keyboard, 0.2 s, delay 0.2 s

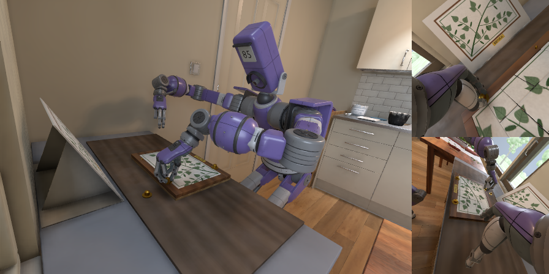R -201 252 976, 0 100 0, 20 0 -98, 96, tips 15 -11 123, 24 105 124, 6 105 125, -10 40 66. L -90 335 577, 0 100 2, 89 -2 46, 8, tips 15 -33 124, 25 -56 126, 6 -56 124, -10 -43 56. Base. Camera 383, 3 30 95, 99 -11 0

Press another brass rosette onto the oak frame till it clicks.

L> r3 x8 thumb -1 -3 -1
